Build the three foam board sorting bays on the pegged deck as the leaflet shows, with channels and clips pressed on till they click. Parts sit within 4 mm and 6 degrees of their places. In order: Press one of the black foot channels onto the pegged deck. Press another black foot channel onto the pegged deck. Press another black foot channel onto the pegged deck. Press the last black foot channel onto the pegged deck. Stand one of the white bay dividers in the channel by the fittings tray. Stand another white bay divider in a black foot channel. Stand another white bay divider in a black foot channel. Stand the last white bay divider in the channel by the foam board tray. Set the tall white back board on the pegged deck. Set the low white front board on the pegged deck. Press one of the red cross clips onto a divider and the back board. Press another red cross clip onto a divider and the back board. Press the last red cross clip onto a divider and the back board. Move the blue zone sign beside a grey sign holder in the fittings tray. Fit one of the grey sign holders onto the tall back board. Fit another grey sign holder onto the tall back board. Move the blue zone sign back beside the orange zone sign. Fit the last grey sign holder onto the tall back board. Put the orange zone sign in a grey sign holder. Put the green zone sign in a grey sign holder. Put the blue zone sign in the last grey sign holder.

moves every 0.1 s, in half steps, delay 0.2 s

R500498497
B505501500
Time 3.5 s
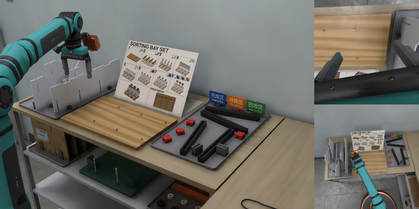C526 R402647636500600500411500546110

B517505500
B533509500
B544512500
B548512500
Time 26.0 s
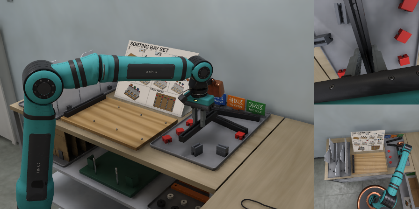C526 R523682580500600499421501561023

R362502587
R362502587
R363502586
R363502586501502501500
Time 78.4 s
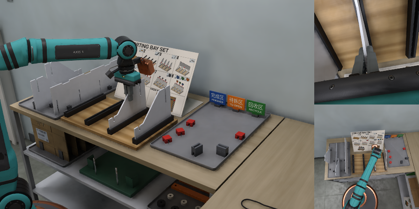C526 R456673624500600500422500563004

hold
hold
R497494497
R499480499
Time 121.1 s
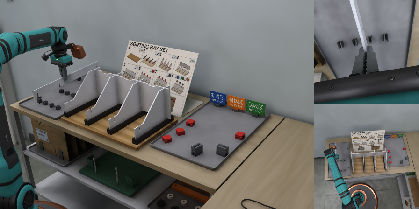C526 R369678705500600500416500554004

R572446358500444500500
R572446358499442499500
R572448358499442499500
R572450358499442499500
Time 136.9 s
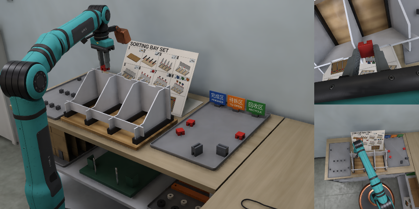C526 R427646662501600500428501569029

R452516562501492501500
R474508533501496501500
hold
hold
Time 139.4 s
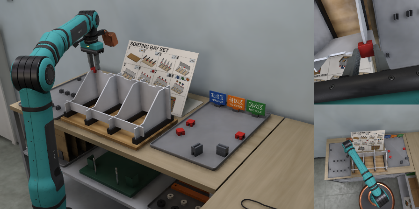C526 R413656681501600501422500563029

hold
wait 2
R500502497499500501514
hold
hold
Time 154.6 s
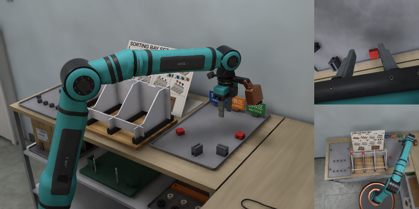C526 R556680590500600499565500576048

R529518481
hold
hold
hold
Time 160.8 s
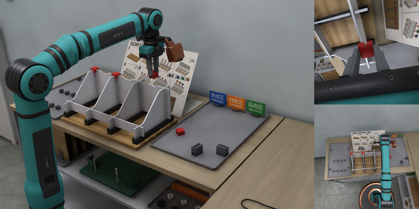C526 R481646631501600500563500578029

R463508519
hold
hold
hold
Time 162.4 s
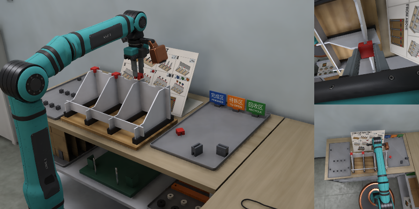C526 R467650638500600500563500578029

R499522499
R499522499
R499522499
hold
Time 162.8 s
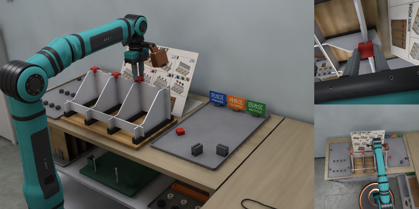C526 R467654638500600500562500578029

hold
R499510499
hold
hold
R499506499
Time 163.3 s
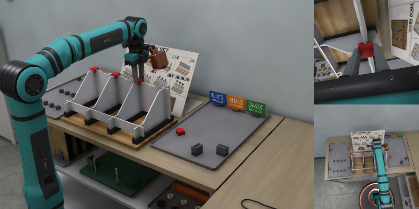C526 R467656638500600500562500578029

R499502499499500501515
R499502499499500501514
hold
hold
R497492497
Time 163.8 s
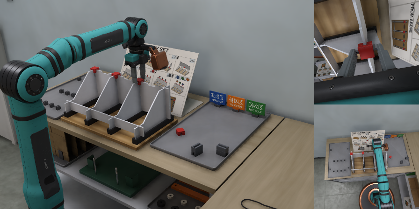C526 R467657638500600500562500578043

R499480499
R502466496500502500500
R515458483500508500500
R532460464500514500505
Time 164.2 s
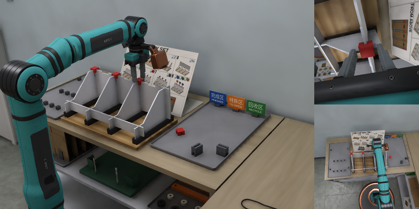C526 R467655638500600500562500578043

R561472434501526499500
R586486407500536500500
R603498388500544500500
R612508383499546499500
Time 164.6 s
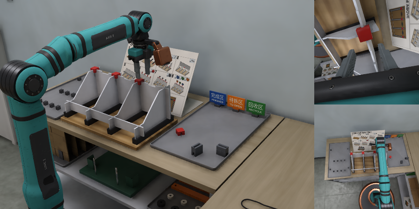C526 R474649631500600500570500571048

R606522388499544499500
R596538398499540499500
R584570409499536499500
R576600417499532499500
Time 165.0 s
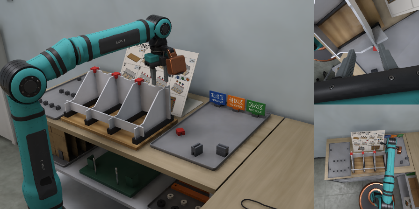C526 R492651612499600501586500551048

R564622428499528499500
R554624441499524499500
R535602458499516499500
R520574475499510499500
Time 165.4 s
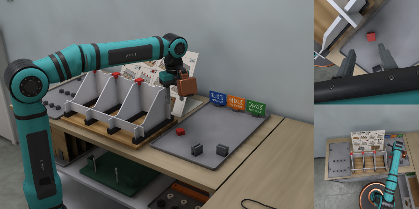C526 R505668598499600501594501533048

R507540487
hold
R500504497
hold
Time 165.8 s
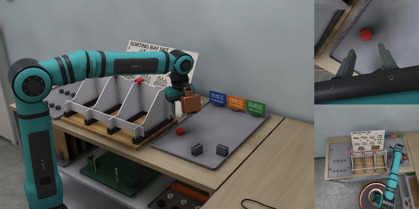C526 R509681594499600500596500528048

hold
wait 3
R494496500
hold
hold
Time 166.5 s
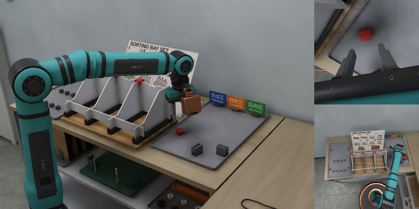C526 R509681594500600500596500528048

hold
hold
R497516500
R497538500
R497568500
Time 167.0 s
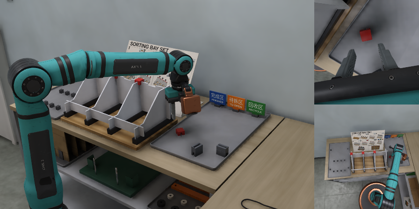C526 R509681594500600500596500528048

R497582500
R497572500
R497550500
R499524499
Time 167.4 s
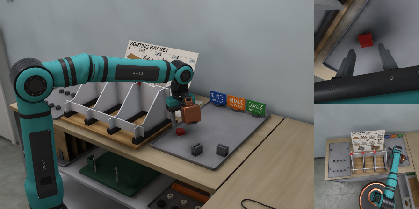C526 R509693594499600500596501528048

hold
hold
hold
R497498500499500499460
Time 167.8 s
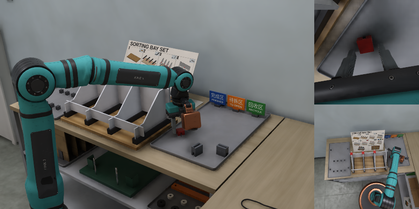C526 R509698594500600500596500528048

R497498500499500499460
R497496500500500500461
hold
R499488499
R497474500
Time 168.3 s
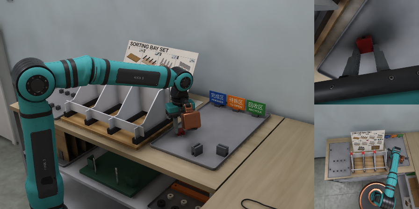C526 R509698594500600500596500528029

R497448500
R496422498
R497414497
R499422499
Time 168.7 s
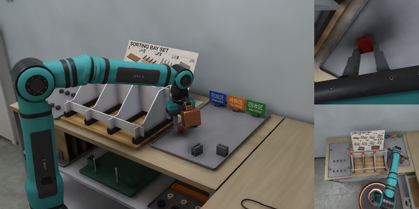C526 R509694594500600500596500528029

R499446499
R497472500
hold
R497496500
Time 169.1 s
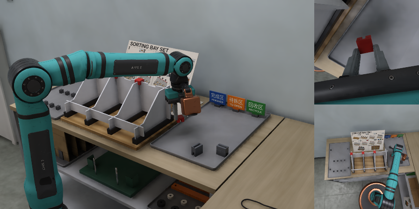C526 R509681594500600500596500528029

hold
hold
R497482500
R497462500
R494430506500492500500
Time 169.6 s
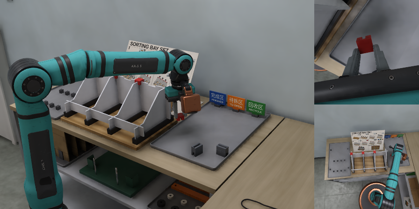C526 R509680594500600500596500528029

R488402514500478500500
R479380528500460500500
R472370540501444499500
R465380553501438499500
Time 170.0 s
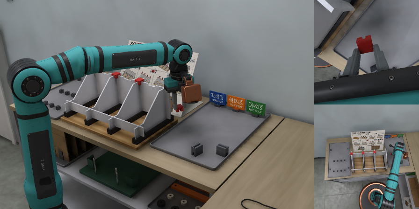C526 R508668595500600500594500535029

R457400563500438500500
R453438570500446500500
R454472571500456500500
R463498554501470501500
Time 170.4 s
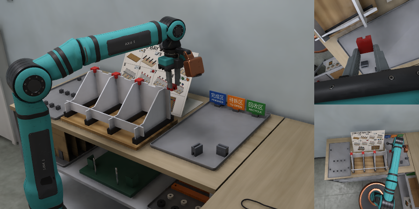C526 R503649605500600500576500565029

R475510535501482501500
R485510517
hold
hold
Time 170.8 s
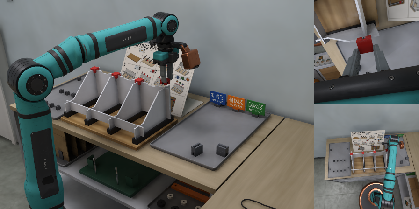C526 R497648614500600500563500578029

hold
R497506500
R496514501
R496522501
R496522498
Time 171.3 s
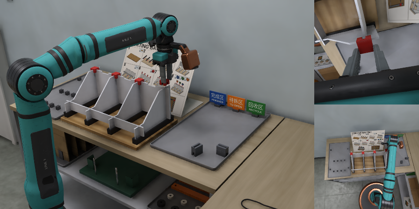C526 R497649614500600500563500578029

R497524497
R499522499
R497524500
R497522500
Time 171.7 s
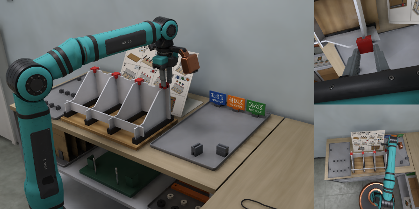C526 R496653614500600500563500578029

R497514500
R497510500
hold
R497510500
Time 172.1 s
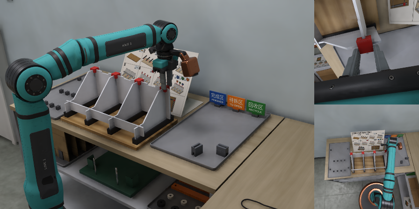C526 R497656614500600500563500578029

hold
hold
R497506500
R497502500500500500515
R497502500500500500514
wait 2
R497494497
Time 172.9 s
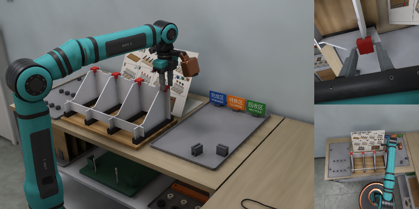C526 R497657614500600500563500578044

R499480499
R501466501
R512458510
R529460522500500500478
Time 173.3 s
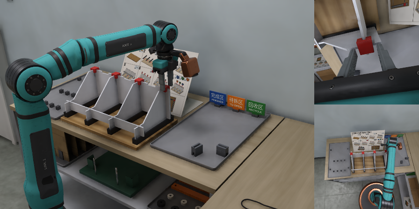C526 R497656614500600500563500578043

R561476544
R587496563
R611516579500498500500
R622526585
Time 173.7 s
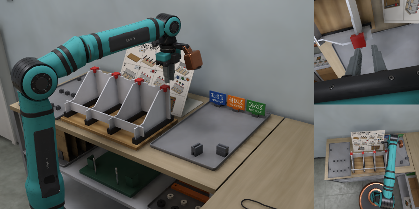C526 R501649618500600500563500578021

R625530588
R625532588
R625534588
R624534587
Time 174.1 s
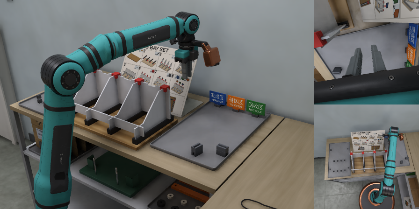C526 R522653632500600500562500578021

R618536584
R608534576
R583528559
R557520540
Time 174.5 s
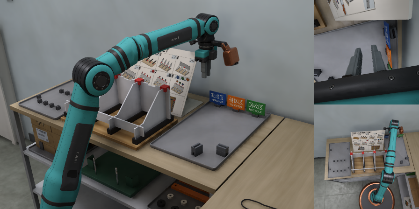C526 R543659647500600500562500578021

R528508521
hold
hold
hold
